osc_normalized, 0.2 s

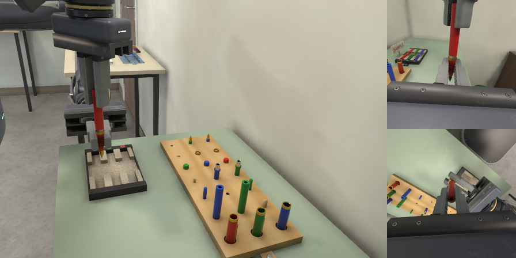R 371 -197 212, 0 0 -100, -65 76 1, 13. L 371 -199 135, 0 -100 -1, -100 0 0, 10. Base. Camera 347 -657 374, 35 83 -43, 93 -36 6

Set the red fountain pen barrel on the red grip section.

[-0.005, 0.003, 0.000, -0.010, 0.011, -0.003, 0.58, 0.000, 0.000, 0.000, 0.000, 0.000, 0.000, 1.00, 0.000, 0.000, 0.000]
